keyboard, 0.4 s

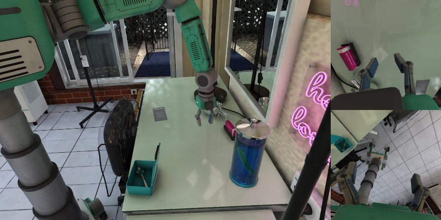R -372 162 203, 0 100 0, -74 0 -67, 116. L 144 548 773, 0 100 -1, -97 0 -23, 43. Base. Camera 657, -4 52 85, 100 7 0

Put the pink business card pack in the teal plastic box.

L> d84 f1 w28 e1 j1 z4
